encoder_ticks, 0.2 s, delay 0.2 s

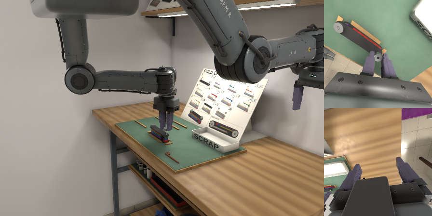R joints 39 -3 -5 61 2 -100 3, 636 -194 224, 0 0 -100, 0 -100 0, 94. L joints -2 7 -21 97 72 -96 157, 370 235 82, 0 0 -100, 44 -90 0, 21. Torso joints 650. Base. Camera -161 -628 452, 49 83 -28, 86 -51 0
2491,2012,1996,2744,2076,907,2083,94,2021,2132,1806,3150,2862,953,3830,21,650,0,0,2048

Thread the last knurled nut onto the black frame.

2491,2012,1996,2744,2076,908,2083,94,2020,2119,1817,3141,2865,964,3831,17,650,0,0,2048
